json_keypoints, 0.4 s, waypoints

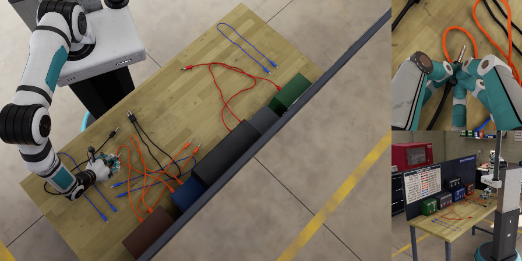R 382 -50 37, -37 60 -71, 93 30 -23, 6, tips 0 -10 141, 8 -3 140, 5 8 141, -4 13 143, -12 -10 143. Base. Camera 759 124 1351, -27 15 -95, 37 93 4
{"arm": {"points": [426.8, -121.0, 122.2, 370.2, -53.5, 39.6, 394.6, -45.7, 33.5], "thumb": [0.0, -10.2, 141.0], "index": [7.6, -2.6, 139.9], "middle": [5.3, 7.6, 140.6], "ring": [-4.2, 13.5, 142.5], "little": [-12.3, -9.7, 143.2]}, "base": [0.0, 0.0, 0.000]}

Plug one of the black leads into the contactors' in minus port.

{"arm": {"points": [412.1, -64.2, 203.3, 364.7, -5.0, 109.8, 383.4, -4.1, 102.9], "thumb": [0.0, -0.7, 134.3], "index": [-7.5, 2.2, 128.3], "middle": [-4.9, -7.1, 127.6], "ring": [5.1, -6.6, 126.9], "little": [8.5, 4.2, 126.2]}, "base": [0.1, 0.1, 0.000]}
